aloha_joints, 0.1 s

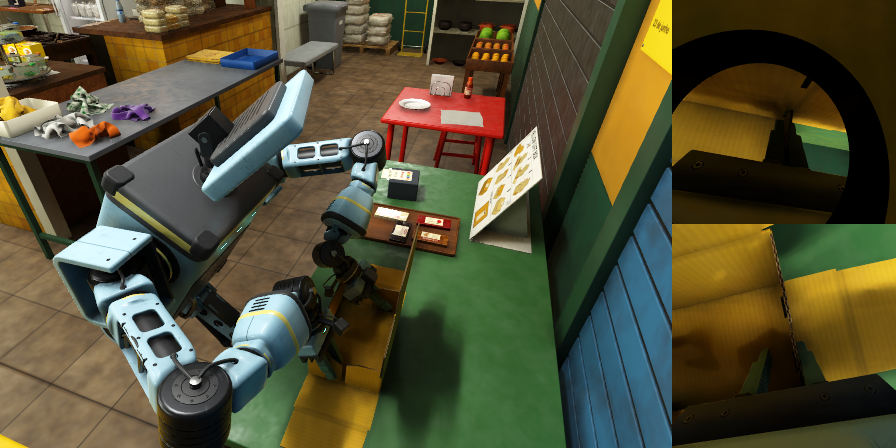R joints 127 36 -104 130 60 -82 96, 461 -126 31, 41 -1 -91, 2 -100 2, 35. L joints 137 21 -127 126 32 -80 -56, 528 103 26, 78 4 -63, -4 100 1, 3. Torso joints 315. Base. Camera 642 -661 810, -26 78 -57, 94 33 1
[2.400, 0.367, -2.223, 2.194, 0.565, -1.393, -0.972, 0.03, 2.213, 0.637, -1.809, 2.269, 1.053, -1.436, 1.680, 0.32, 0.315, 0.000, 0.000, 0.000]

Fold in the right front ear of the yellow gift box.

[2.399, 0.367, -2.220, 2.202, 0.552, -1.365, -0.986, 0.00, 2.207, 0.615, -1.830, 2.196, 1.035, -1.387, 1.648, 0.29, 0.316, 0.000, 0.000, 0.000]
